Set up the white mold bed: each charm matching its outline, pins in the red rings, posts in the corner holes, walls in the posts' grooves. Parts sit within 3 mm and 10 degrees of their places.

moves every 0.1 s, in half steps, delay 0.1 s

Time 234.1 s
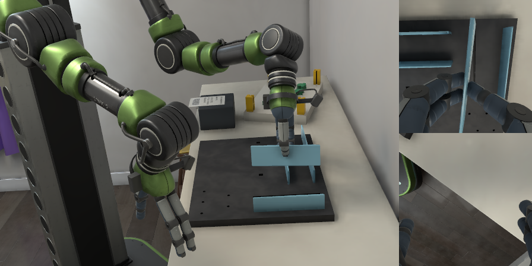C526 R470639439500600500563500422126t500425646i512574647m488574647e421552480 L537634502502600499478499403000t500508644i512493646m488493646e477594577

L512492607475556451500
L510496602477552445500
L510498606487554443500
L512498613499556444500
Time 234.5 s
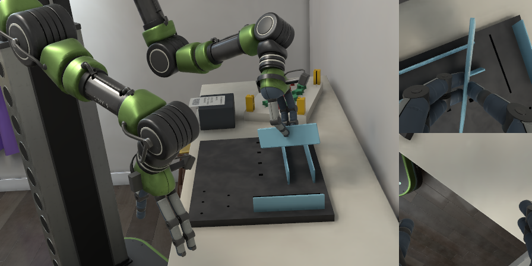C526 R470639439500600500563500422126t500425646i512574647m488574647e421552480 L541632520523596482446497416000t500508644i512493646m488493646e468601592

L515500619513558445500t500479488i500521489
L517500623521556447500
L519500625531554448500
L519498627539554452500
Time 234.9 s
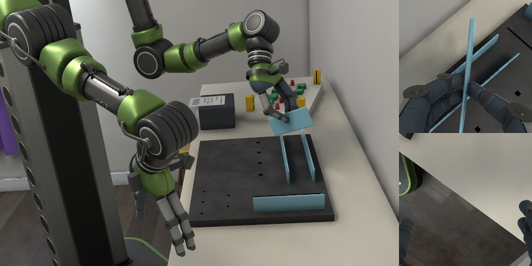C526 R470639439500600500563500422126t500425646i512574647m488574647e421552480 L544632537543586473426516435000t500508644i512493646m488493646e457604601

L519498627546552455500
L519498627552550461500
L521498627556548465500
L521498627560548471500
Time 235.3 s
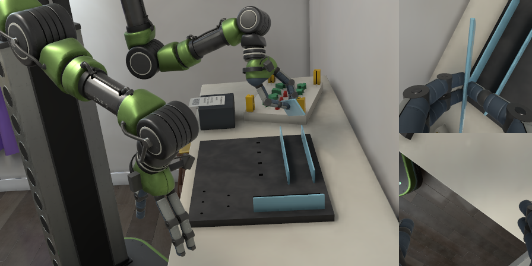C526 R470639439500600500563500422126t500425646i512574647m488574647e421552480 L548632561559577475420552472000t500508644i512493646m488493646e451605605

L521498627565546476500
L521498627567546480500
L521496629567546486500
L523496629568548492500
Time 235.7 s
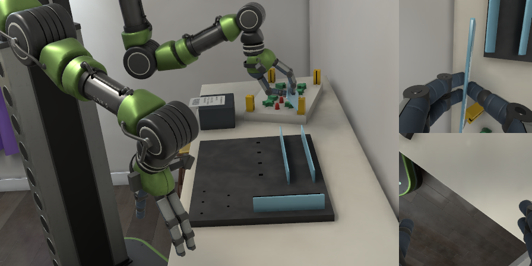C526 R470639439500600500563500422126t500425646i512574647m488574647e421552480 L553632582565574483427567515000t500508644i512493646m488493646e448605606

L523496629568548498500
L525496629568550504500
L525494629565550510500
L525494631561552517500
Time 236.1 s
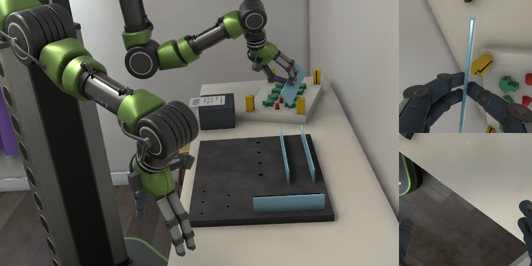C526 R470639439500600500563500422126t500425646i512574647m488574647e421552480 L557632604564577493440555558000t500508644i512493646m488493646e449605607

L525494631555554523500
L525494631552556529500
L527492629544558536500
L527494627536560542500
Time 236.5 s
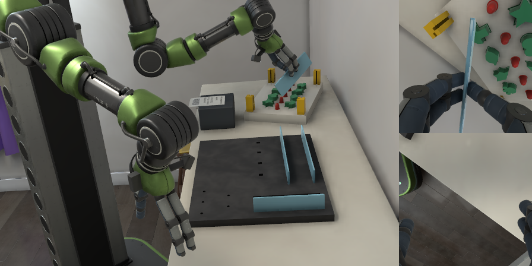C526 R470639439500600500563500422126t500425646i512574647m488574647e421552480 L560632623555583500456530585000t500508644i512493646m488493646e455604607

L527494617525558549500
L526494609513556553500
L524494603501554556500
L522498603495554556500
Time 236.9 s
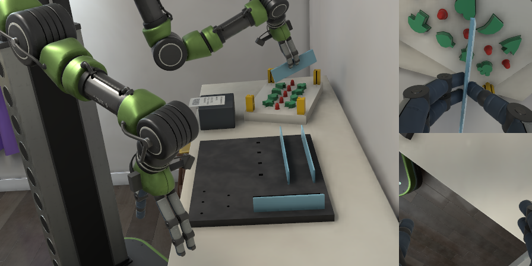C526 R470639439500600500563500422126t500425646i512574647m488574647e421552480 L565631643533594501484505599000t500508644i512493646m488493646e470602612

L520504609494558544500
L520510611496562528500
L513518591497554514500t500480489i500521488m500520490
L508524564498540504500
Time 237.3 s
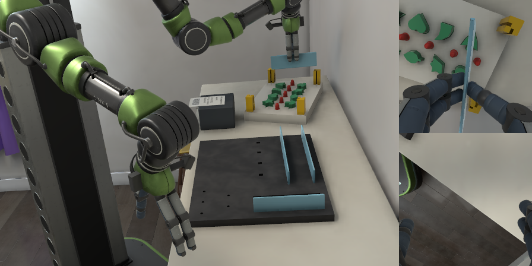C526 R470639439500600500563500422126t500425646i512574647m488574647e421552480 L569632661502600493516506599000t500508644i512493646m488493646e486594622

L502520532500524500500
hold
hold
hold
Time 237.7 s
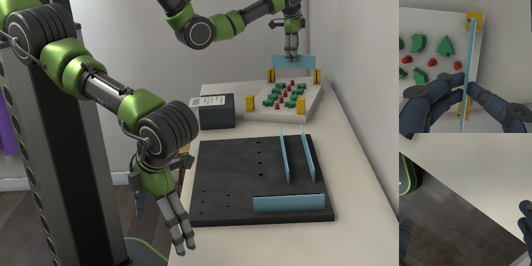C526 R470639439500600500563500422126t500425646i512574647m488574647e421552480 L570636671496600492538509592000t500508644i512494646m488493646e487593626

L498498500
hold
L498498500498498500500
L498498500494498500500
L496502500492498500500
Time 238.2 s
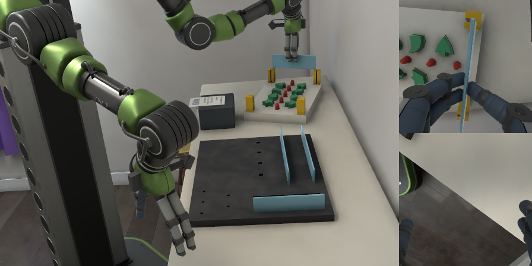C526 R470639439500600500563500422126t500425646i512574647m488574647e421552480 L570636671496600492538509592000t500508644i512494646m488493646e487593626

L496504500
L496506500
L498504498
L498504500
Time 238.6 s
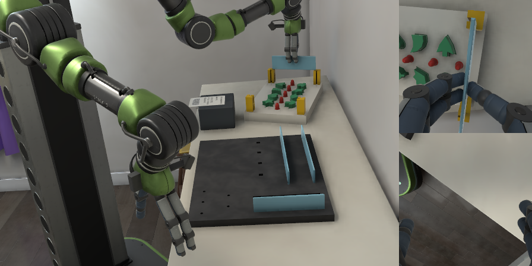C526 R470639439500600500563500422126t500425646i512574647m488574647e421552480 L570637671496599489537512592000t500508644i512494646m488493646e488592626

L498502502
L498504504
L498506502
L496508500
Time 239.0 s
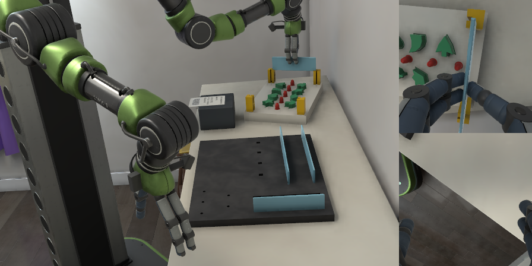C526 R470639439500600500563500422126t500425646i512574647m488574647e421552480 L570638671496599489537512592000t500508644i512494646m488493646e488592626

L496504498500500500500
hold
L498498500
hold
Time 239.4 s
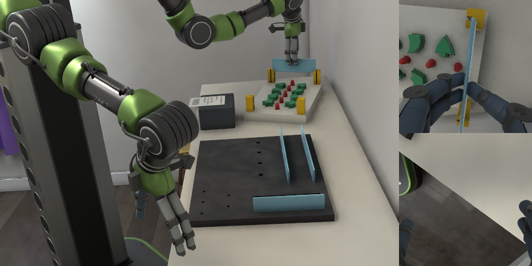C526 R470639439500600500563500422126t500425646i512574647m488574647e421552480 L570640671496599488537512592000t500508644i512494646m488493646e487593626

hold
L498514500
L498528500
L496540500
L496542500
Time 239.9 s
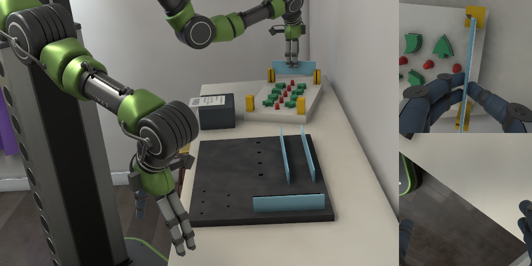C526 R470639439500600500563500422126t500425646i512574647m488574647e421552480 L570642671496599488537512592000t500508644i512494646m488493646e487593626

L496540500
L496532500
L496520500
L498508500
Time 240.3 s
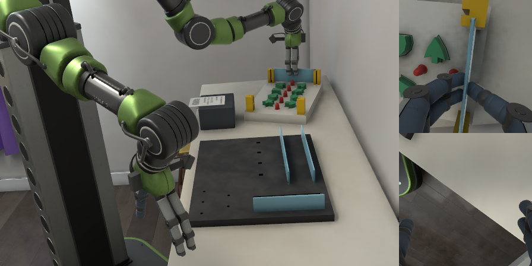C526 R470639439500600500563500422126t500425646i512574647m488574647e421552480 L570649671496599488537512592000t500508644i512494646m488493646e487593626

Lt500480490i500521488m500520489
hold
hold
Lt500490495i500511495m500511495
L498498500t500500499i500500501m500500501
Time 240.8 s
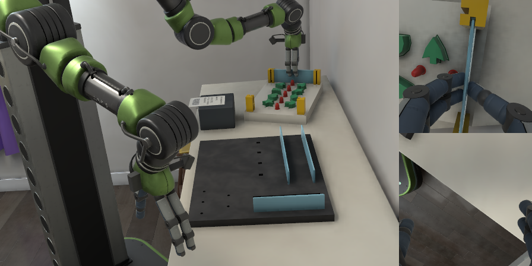C526 R470639439500600500563500422126t500425646i512574647m488574647e421552480 L570650671496599489537512592000t500508644i512494646m488494646e487593626

Lt500501500i500498500m500498500
L498496500t500502500i500497500m500497500
Lt500502500i500497499m500497499
L498492500t500502500
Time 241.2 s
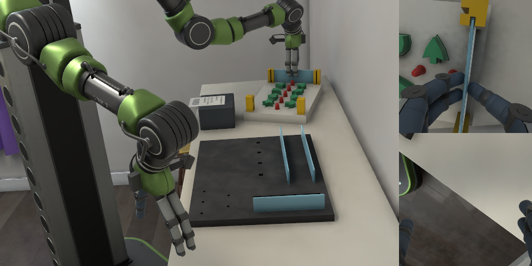C526 R470639439500600500563500422126t500425646i512574647m488574647e421552480 L570650671496599488537512592003t500511644i512491647m488491647e487593626

L496474498500502500500i500498500m500498500
L495456490500508500500i500497500m500497500
L494440456502516500500t500501501
L489438418502526500500t500504501i500496500m500496500
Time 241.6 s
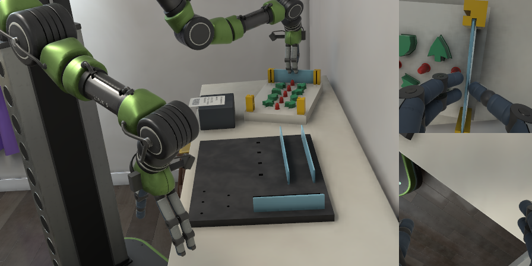C526 R470639439500600500563500422126t500425646i512574647m488574647e421552480 L570645670496599489539512591007t500513644i512488646m488488646e487593626

L485450379504534498500
L484466355504540498500
L481482341502542498500
L481492335502542498500
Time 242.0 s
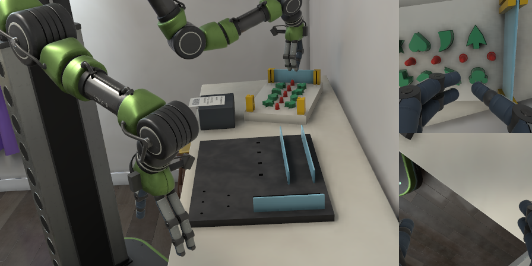C526 R470639439500600500563500422126t500425646i512574647m488574647e421552480 L568638650495600492556509582014t500516645i512485646m488485646e481597618

L481498335502542498500
L481500335502542498500
L481500337502542498500
L481500335500542498500
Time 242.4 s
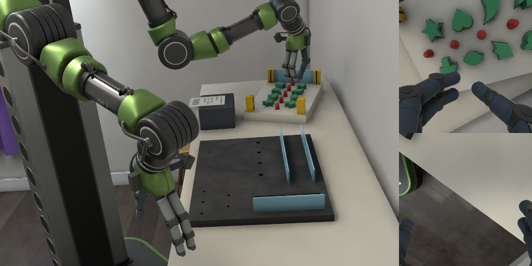C526 R470639439500600500563500422126t500425646i512574647m488574647e421552480 L565637622494600496575507566014t500516645i512485646m488485646e472601609

L481500335500540496500
L481500335500540496500
L481502335500542496500
L483500337500542496500
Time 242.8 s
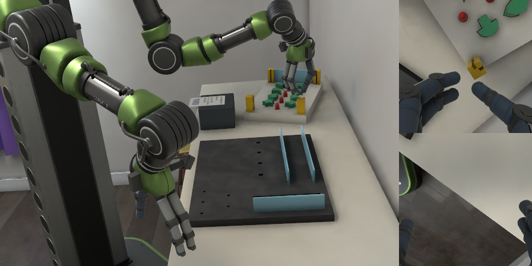C526 R470639439500600500563500422126t500425646i512574647m488574647e421552480 L562638594495600498588505546014t500516645i512485646m488485646e467602604

L481500337500542496500
L481500335500542496500
L481504335500542496500
L483510337500542496500
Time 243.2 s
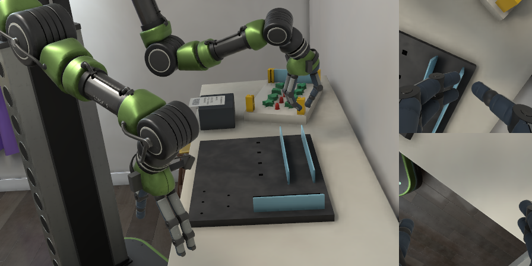C526 R470639439500600500563500422126t500425646i512574647m488574647e421552480 L559638566497600500597503523014t500516645i512485646m488485646e466602598

L482526351498538496500
L485538369498536496500
L487548407498528498500
L493546444498520498500
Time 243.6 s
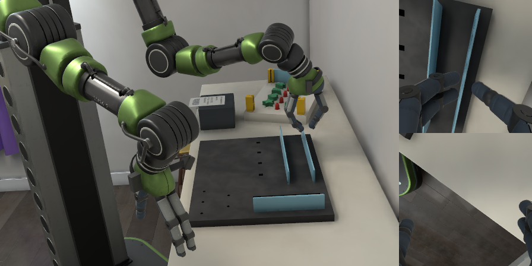C526 R470639439500600500563500422126t500425646i512574647m488574647e421552480 L557642544499600501600501503014t500516645i512485646m488485646e469601591

L495534476498512498500
hold
hold
hold
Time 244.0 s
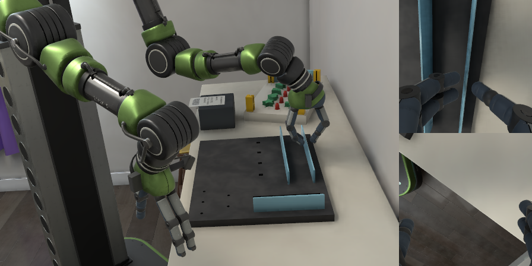C526 R470639439500600500563500422126t500425646i512574647m488574647e421552480 L556648537500600500600500494014t500516645i512485646m488485646e469600589

hold
L498512502
L498524502
L498536502
L498536500t500496500i500503500m500503500
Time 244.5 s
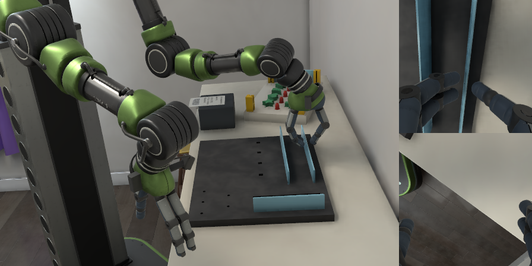C526 R470639439500600500563500422126t500425646i512574647m488574647e421552480 L556650537500600500600500494014t500516645i512485646m488485646e469600589

L498526500i500504500m500504500
L498514500t500495500i500504500
Lt500495500i500504500m500504500
Lt500495500i500504500m500504500
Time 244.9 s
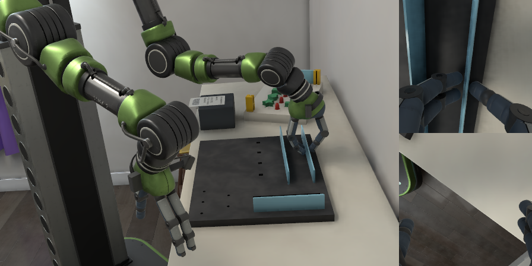C526 R470639439500600500563500422126t500425646i512574647m488574647e421552480 L556656537500600500600500494007t500513645i512488646m488488646e468600589

Lt500495500i500504500m500504500
Lt500501500i500505500m500504500
Lt500495498i500504499m500503499
Lt500485492i500510495m500510495
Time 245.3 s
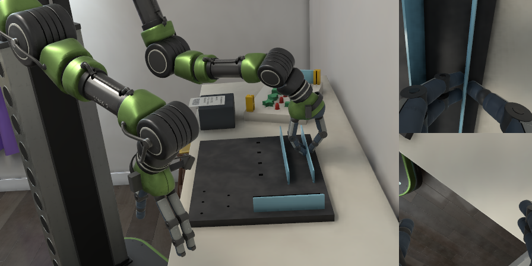C526 R470639439500600500563500422126t500425646i512574647m488574647e421552480 L556656537500600500600500494001t500509646i512491647m488491647e468600589

L498492500t500476486i500516491m500516491
L498482500t500475485i500518490m500518491
L498468500t500477486i500519490m500518491
L498462502
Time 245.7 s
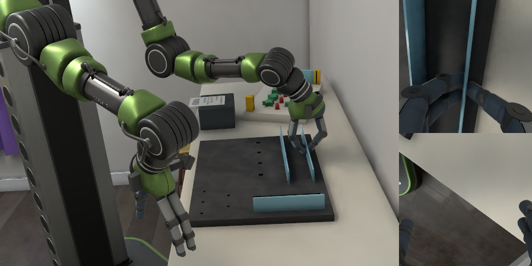C526 R470639439500600500563500422126t500425646i512574647m488574647e421552480 L556655537500600500600500494000t500507644i512492646m488492646e468600589

L498470502
L498482502t500478487
hold
L498496500
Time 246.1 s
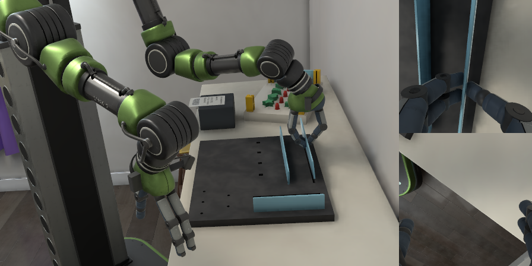C526 R470639439500600500563500422126t500425646i512574647m488574647e421552480 L556650537500600500600500494000t500507644i512492646m488492646e468600589

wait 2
R494492504e502490498 L498494500
R494482504e502480498 L498482500e504482498
R494464504e502462498 L498466502e504466498
R494446504e496462502 L496448502e504452498
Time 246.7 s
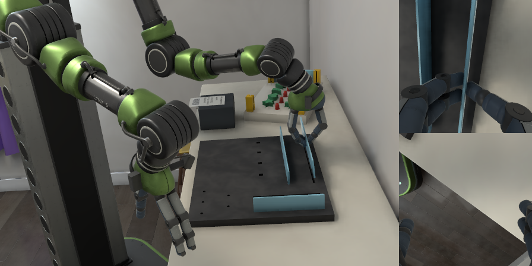C526 R470638439500600500563500422126t500425646i512574647m488574647e421552480 L556649537500600500600500494000t500507644i512492646m488492646e469600589

R492432504e500444500 L496434502e504444496
R492430504e502436498 L496430500e504442496
R492432504e504430496 L498434500e506440496
R492436504e504432496 L498438500e506440496
